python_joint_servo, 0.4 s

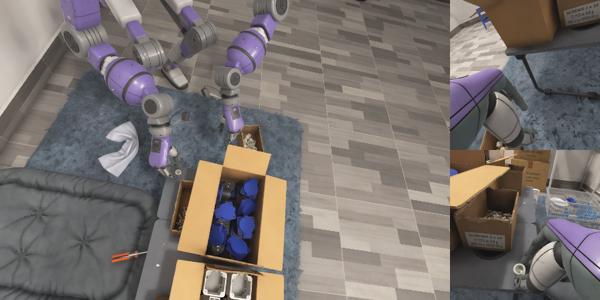R joints 36 13 -12 99 -27 -54 96, 552 -234 257, 41 21 -89, 52 -85 4, 9, tips 15 29 124, 16 61 125, 6 43 69, -10 42 61. L joints 80 25 -84 90 2 -56 84, 523 0 228, -5 -13 -99, -99 10 3, 20, tips 15 -22 124, 15 -71 125, 7 -44 74, -10 -40 66. Torso joints 10. Camera 795 -353 970, -27 38 -89, 61 78 15
right.servo_j([0.633, 0.228, -0.216, 1.733, -0.478, -0.940, 1.668])
right.gripper.move(0.009)
right.move_thumb(0.015, 0.029, 0.124)
right.move_index(0.016, 0.061, 0.125)
right.move_middle(0.006, 0.043, 0.069)
right.move_ring(-0.010, 0.042, 0.061)
left.servo_j([1.405, 0.433, -1.470, 1.569, 0.029, -0.974, 1.468])
left.gripper.move(0.020)
left.move_thumb(0.015, -0.022, 0.124)
left.move_index(0.015, -0.071, 0.125)
left.move_middle(0.007, -0.044, 0.074)
left.move_ring(-0.010, -0.040, 0.066)
torso.move(0.010)

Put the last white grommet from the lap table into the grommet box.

right.servo_j([0.525, 0.335, -0.139, 1.941, -0.345, -1.011, 1.601])
right.gripper.move(0.020)
right.move_thumb(0.015, 0.023, 0.124)
right.move_index(0.015, 0.071, 0.125)
right.move_middle(0.006, 0.043, 0.071)
right.move_ring(-0.010, 0.041, 0.064)
left.servo_j([1.365, 0.337, -1.424, 1.577, -0.059, -1.043, 1.614])
left.move_index(0.014, -0.072, 0.125)
left.move_ring(-0.010, -0.040, 0.065)
